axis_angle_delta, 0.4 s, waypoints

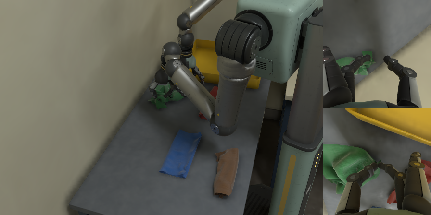R 515 -118 54, 0 1 -100, -77 -64 -1, 0, tips 0 -8 145, 23 85 143, 0 9 147, -23 78 145. L 479 130 129, 26 8 -96, 53 82 21, 31, tips 0 25 145, 23 -103 129, 0 -23 147, -23 -103 129. Base. Camera -328 1045 998, 53 -59 -61, -78 -62 -7

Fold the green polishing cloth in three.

right position: -1.3 0.0 -0.1; rotation: 0.00 0.04 -1.00 2.8; thumb: 0.0 1.7 -0.9; index: 0.0 0.4 -0.2; middle: 0.0 -2.5 -1.3; ring: 0.0 0.0 0.0
left position: 0.0 0.0 0.0; gripper: 3.1; thumb: 0.0 0.1 0.0; index: 0.0 0.0 0.0; middle: 0.0 0.0 0.0; ring: 0.0 0.0 0.0
base: 0.0 0.0 0.0
